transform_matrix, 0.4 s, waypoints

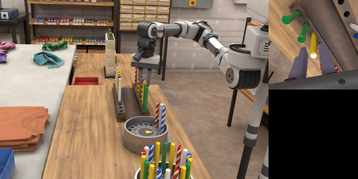R 621 -22 132, 0 -1 -100, 100 -3 0, 22. Base. Camera 463 1104 555, 16 -91 -37, -98 -19 4
matrix: 0.028 1.000 -0.002 0.621 1.000 -0.028 -0.006 -0.022 -0.006 -0.002 -1.000 0.132; gripper: 0.022
base: 0.000 0.000 0.000

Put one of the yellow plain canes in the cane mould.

matrix: 0.027 1.000 -0.001 0.621 1.000 -0.027 -0.006 -0.022 -0.006 -0.001 -1.000 0.133; gripper: 0.000
